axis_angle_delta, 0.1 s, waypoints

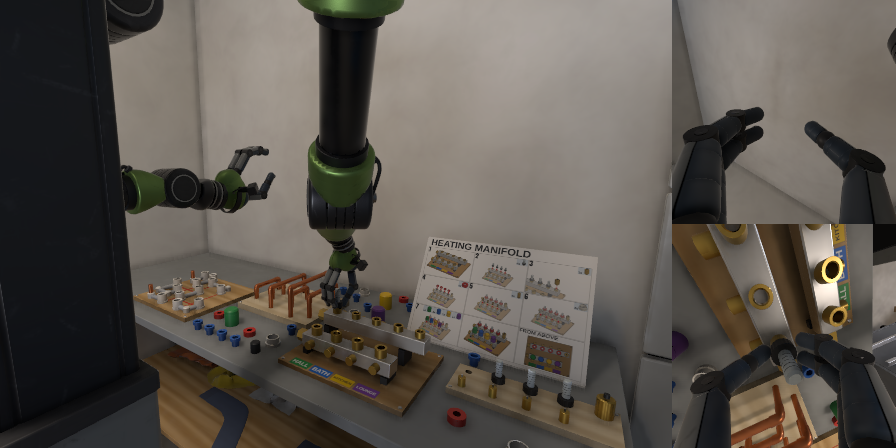R 545 113 118, -22 4 -98, -95 23 22, 27, tips 0 -23 144, 12 21 146, -12 22 146. L 394 221 479, 88 0 47, 47 0 -88, 44, tips 0 31 145, 12 -30 147, -12 -30 147. Base. Camera -195 -395 481, 81 56 -17, 57 -82 0

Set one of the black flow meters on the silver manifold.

right position: 0.3 0.2 0.0; rotation: 0.00 0.13 0.99 37.3; gripper: 2.5; thumb: 0.0 -0.2 0.1; index: 0.0 -0.3 0.1; middle: 0.0 -0.4 0.1
left position: 0.0 0.1 0.0; rotation: 0.64 -0.75 0.13 0.2; gripper: 4.4; thumb: 0.0 0.0 0.0; index: 0.0 0.0 0.0; middle: 0.0 0.0 0.0
base: 0.0 0.0 0.0
